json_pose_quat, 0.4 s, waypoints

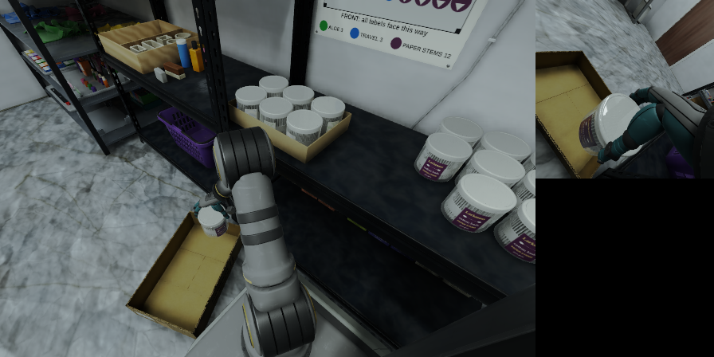R 457 -131 292, -4 -2 -100, 80 60 -4, 81, tips 13 -11 103, 18 92 101, 3 89 105. Base. Head -48 47. Camera -6 99 987, 46 -51 -73, -74 -67 0
{"arm": {"position": [0.457, -0.131, 0.292], "rotation": [0.013, -0.448, -0.894, 0.017], "gripper": 0.081, "thumb": [0.013, -0.011, 0.103], "index": [0.018, 0.092, 0.101], "middle": [0.003, 0.089, 0.105]}, "base": [0.000, 0.000, 0.000], "head": [-0.830, 0.815]}

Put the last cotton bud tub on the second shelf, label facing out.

{"arm": {"position": [0.405, -0.137, 0.424], "rotation": [0.020, -0.485, -0.874, 0.000], "gripper": 0.073, "thumb": [0.012, 0.003, 0.105], "index": [0.018, 0.085, 0.104], "middle": [0.004, 0.079, 0.106]}, "head": [-0.831, 0.815]}
